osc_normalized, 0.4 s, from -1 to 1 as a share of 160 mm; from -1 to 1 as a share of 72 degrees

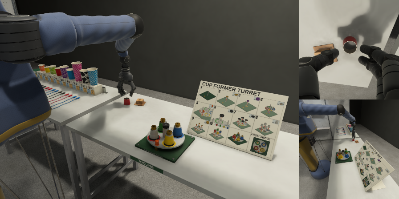R 902 76 90, 0 0 -100, -12 99 0, 48, tips 0 -36 177, 15 35 178, -15 35 178. Base. Camera -248 -944 710, 75 53 -40, 57 -82 -2

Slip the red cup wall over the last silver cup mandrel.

[-0.011, 0.007, -0.115, 0.000, 0.000, 0.000, 0.36, 0.000, 0.000, 0.000, 0.000, 0.000, 0.000, 0.000, 0.000, 0.000, 0.000, 0.000, 0.001]
